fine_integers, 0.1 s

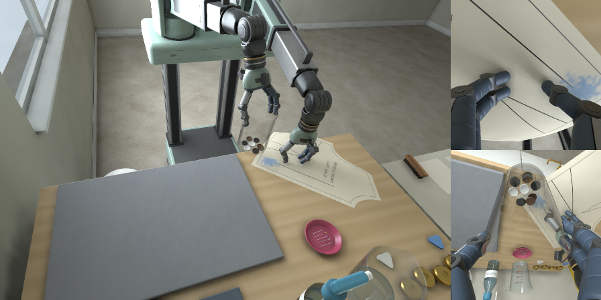R 588 -21 187, 33 14 -93, -30 95 3, 91, tips 0 -55 146, 12 53 147, -12 53 147. L 647 121 17, 0 0 -100, -13 -99 0, 42, tips 0 30 145, 12 -29 146, -12 -29 146. Camera 1142 -363 679, -64 28 -72, 31 95 9
58756,-2116,18733,-4208,27485,1250,9094,0,-5534,14578,1152,5267,14665,-1151,5273,14664,64726,12097,1665,31333,-2084,76,4153,0,3008,14531,1152,-2853,14630,-1152,-2856,14629

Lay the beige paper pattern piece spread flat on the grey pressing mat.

66555,-2401,18378,-3780,26672,955,7598,0,-2319,14302,1151,2393,14458,-1152,2397,14460,64095,12377,1481,31366,1746,82,4186,0,3034,14574,1152,-2982,14653,-1151,-2832,14665
